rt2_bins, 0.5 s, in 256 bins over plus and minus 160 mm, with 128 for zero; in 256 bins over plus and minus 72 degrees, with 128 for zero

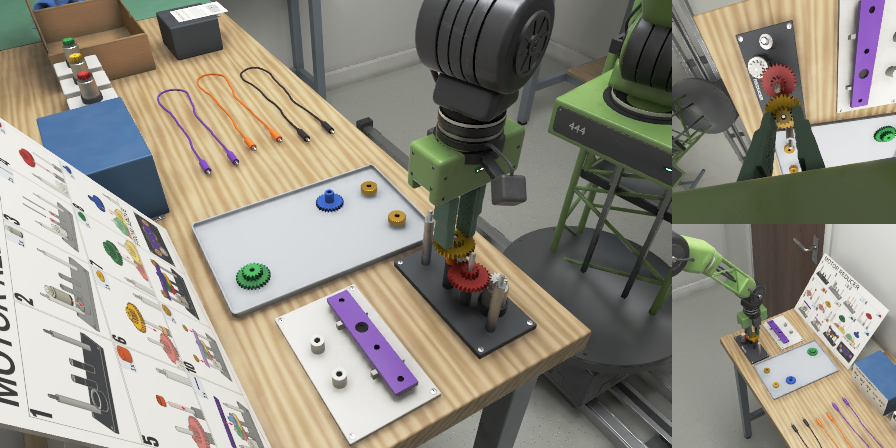R 729 105 86, 0 0 -100, 100 -10 0, 22. Camera 1102 401 514, -44 -62 -66, -80 60 -4

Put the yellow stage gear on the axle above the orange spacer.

0 128 128 119 128 128 128 255
